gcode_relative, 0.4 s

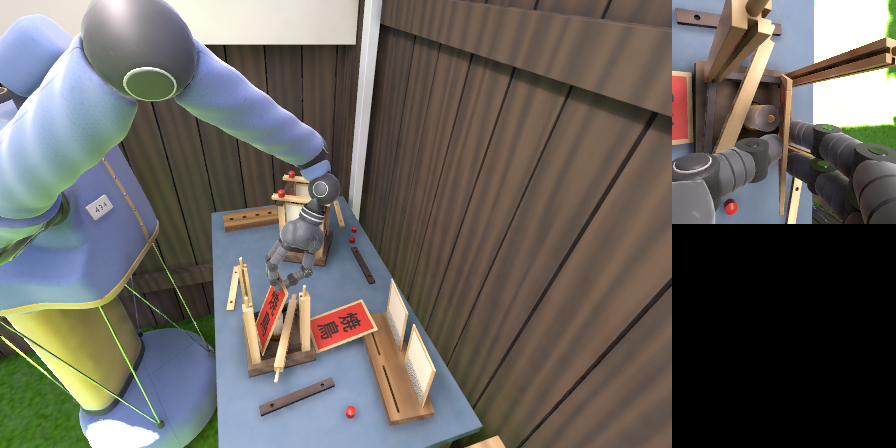R 633 -177 990, -38 -35 -86, -86 -21 46, 0, tips 0 -11 176, 15 11 178, -15 11 178. Base. Camera 735 -776 1626, 4 80 -60, 100 -1 5

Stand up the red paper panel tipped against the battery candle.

G91 G1 X-3.4 Y-3.0 Z33.1 A2.1 B-1.4 C-0.1 S0.0
M100 (thumb) 0.0 1.0 -1.0
M100 (index) 0.0 -1.0 0.0
